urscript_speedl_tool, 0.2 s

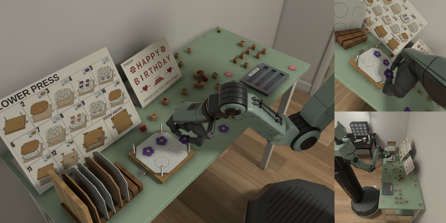R 51 741 651, 1 100 5, -81 -2 58, 16, tips 22 31 129, 23 80 131, 8 53 81, -14 49 72. Base. Camera 823, -1 69 72, 100 1 0

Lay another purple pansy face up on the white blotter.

speedl(in_tool([0.196, 0.079, 0.043, 0.03, -0.03, 0.06]), a=5)
rq_move(226)
set_thumb([0.000, 0.000, 0.000])
set_index([0.000, 0.000, 0.000])
set_middle([0.000, 0.000, 0.000])
set_ring([0.000, 0.000, 0.000])
set_base([0.000, 0.000, 0.00])
